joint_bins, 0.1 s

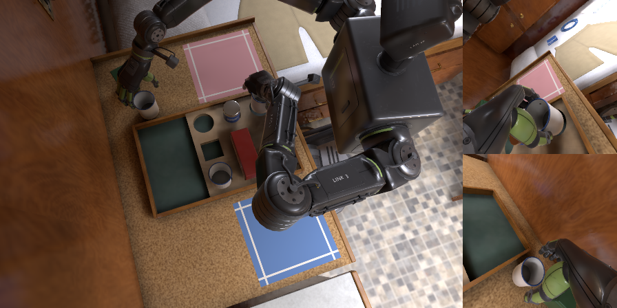R joints 103 24 -109 62 112 -48 -7, 653 -106 109, -1 -1 -100, 77 64 -1, 82, tips 15 -2 125, 21 95 125, 4 95 126, -13 95 121, -28 94 107. L joints 113 19 -105 130 72 -43 53, 289 -75 99, 0 -1 -100, -32 95 -1, 59, tips 15 -9 124, 22 -83 125, 4 -84 125, -12 -78 122, -28 -90 109. Torso joints 374. Base. Camera 428 395 969, -3 -32 -95, -100 9 0

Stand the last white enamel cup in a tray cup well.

128 128 128 128 128 128 128 217 128 128 128 128 128 128 128 128 128 128 128 128 128 128 128 128 128 128 128 128 128 127 118 128 128 128 128 128 128 128 128 128 128 128 128 128 128 128 128 128 128 128
